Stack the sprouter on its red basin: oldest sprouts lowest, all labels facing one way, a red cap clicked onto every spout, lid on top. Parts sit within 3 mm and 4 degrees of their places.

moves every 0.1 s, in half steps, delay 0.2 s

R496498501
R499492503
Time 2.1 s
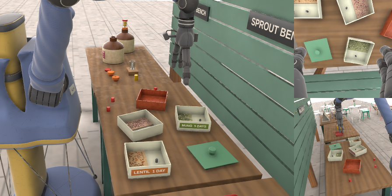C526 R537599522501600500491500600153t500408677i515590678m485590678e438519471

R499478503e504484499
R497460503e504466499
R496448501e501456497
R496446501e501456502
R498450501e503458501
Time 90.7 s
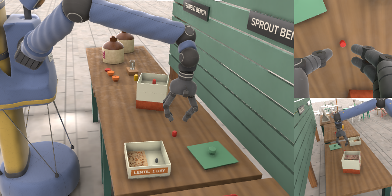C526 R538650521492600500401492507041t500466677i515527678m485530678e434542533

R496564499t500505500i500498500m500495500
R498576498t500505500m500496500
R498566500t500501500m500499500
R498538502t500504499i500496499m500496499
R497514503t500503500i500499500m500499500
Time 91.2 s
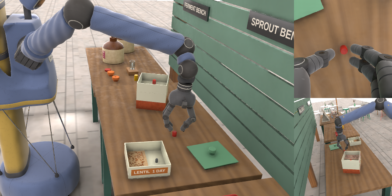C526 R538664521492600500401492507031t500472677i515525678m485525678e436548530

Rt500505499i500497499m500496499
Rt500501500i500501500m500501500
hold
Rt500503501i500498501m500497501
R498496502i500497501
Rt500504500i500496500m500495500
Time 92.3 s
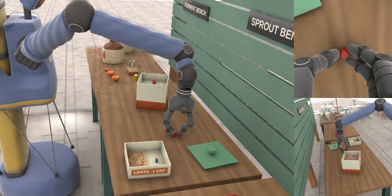C526 R538668521492600500401492507013t500482677i515517678m485516678e437550528

Rt500505498i500496498m500496498
Rt500509496i500493497m500493497
Rt500512494i500491496m500491496
hold
Rt500511496i500491497m500491497
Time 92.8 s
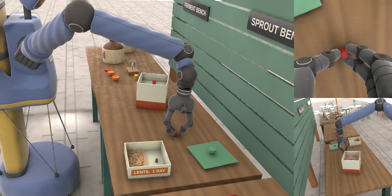C526 R538668521492600500401492507008t500484677i515515678m485513678e437550528

hold
hold
hold
R498494500
R496480499500504500500
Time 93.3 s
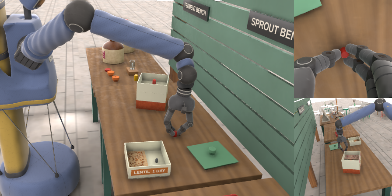C526 R538668521492600500401492507006t500485676i515515678m485512678e437550528

R492464492500510500500
R476446467500530500500
R459438440500552500500e466490479
R445440412500570500500e456480477
R438446399500578500500e451482474
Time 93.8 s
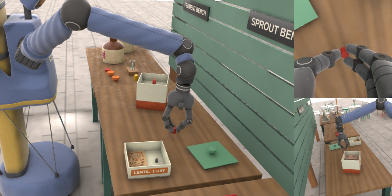C526 R535660516492600502403492522006t500485676i515515678m485512678e434548527

R432454392498580500500e452488472
R429464389498580502500e453490474
R432474390498578502500e459496474
R435484396498574502500e463506472
R442492409498564500500e468518466
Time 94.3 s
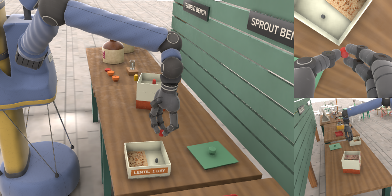C526 R519649489496600507440492579006t500485676i515515678m485512678e418543519

R452496427498552500500e478516474
R468496452498534500500e493508489
R480496474498518500500e504502501
R490494490e511504504
R493496497498502500500
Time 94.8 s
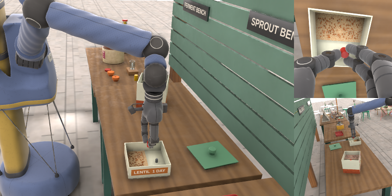C526 R508648469499600508482492598006t500485676i515515678m485512678e407544511

hold
hold
hold
R509502502t500514494i500488495m500489495
R521510501t500523488i500481491m500482491
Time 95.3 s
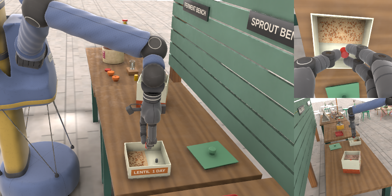C526 R507648468499600507484493598006t500485676i515515678m485512678e406543511

R535528500t500529484i500476489m500477488
R539542501
R527548502i500475489m500481491
R513544501i500475488m500483492
R500534502
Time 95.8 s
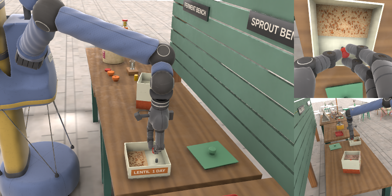C526 R515655468498600507484492598002t500487675i515514678m485508676e414547513

R497526503
R497522503
R496524501
R498528502
R497528503
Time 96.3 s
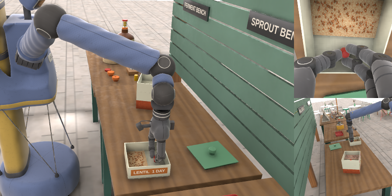C526 R515664468499600507484493598002t500487675i515514678m485508676e415553510

R496528501i500476489m500481491
R496524501
R496510501
R496498501
R497496503
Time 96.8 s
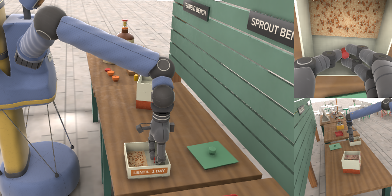C526 R516666468499600507484493598001t500487675i515514677m485507675e416554510

R497498503500502500500
hold
hold
R497498503t500521490i500482493m500486494
R497496503t500507497i500494498m500495498
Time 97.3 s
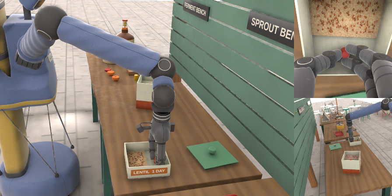C526 R516665468499600508485492598001t500487675i515514677m485507676e416554510

Rt500499500i500501500m500501500
Rt500498500i500502500m500502500
Rt500498500i500503500m500503500
Rt500497499i500503499m500504500
Rt500491500i500507499m500515501
Ri500508500m500518502
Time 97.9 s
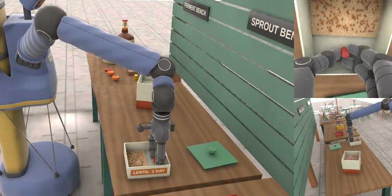C526 R516665468499600508485492599008t500484676i515519678m485509676e416554510

Rt500494501m500515502
Ri500501501m500505501
R497494503i500498501m500499501
R497482503
R498462502500498500500
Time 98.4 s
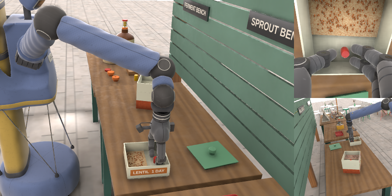C526 R516665468499600508485492599029t500475676i515526678m485526678e415554510

R498432502500494500500
R496414501500486500500
R494428499498458498500
R490458500496428499500
R485480499496412499500
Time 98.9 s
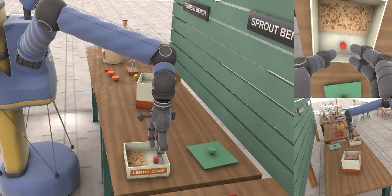C526 R515651468499600508477492597027t500475676i515524678m485524678e416547514

R479484497497410497500
R474490496497412497500
R474492494497412495500
R476498495499414494500
R476500495499418496500
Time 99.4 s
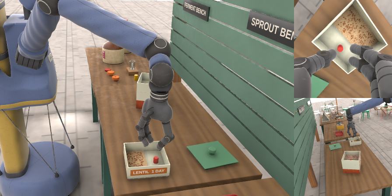C526 R511648467497600502415496553027t500475676i515524678m485524678e415535524

R479504497499430496500
R483500498499442496500
R485498499501460496500
R490498500502476498500
hold
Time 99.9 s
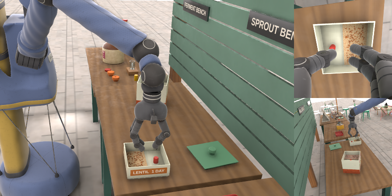C526 R506648465499600500400499491027t500475676i515524678m485524678e411528528

hold
hold
hold
Rt500495502i500505501m500505501
Rt500471505i500529504m500529504
Rt500439499i500563498m500554500
